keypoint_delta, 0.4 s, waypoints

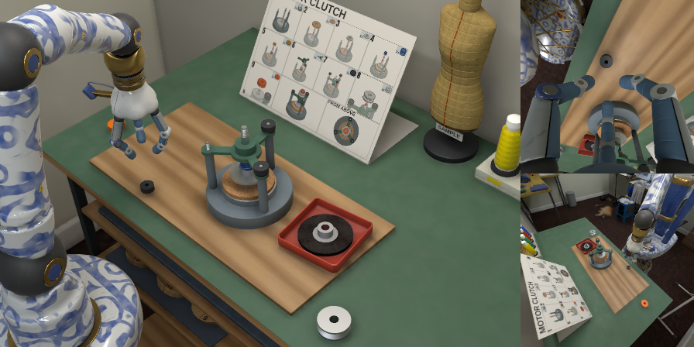R -282 942 1179, 0 100 0, 73 0 69, 39, tips 0 -28 147, 24 13 147, -23 14 147. Base. Camera 1872, -4 66 75, 100 5 0

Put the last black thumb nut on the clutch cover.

R492577500520500482477499520t500500500i500500500m500500500 B500500500
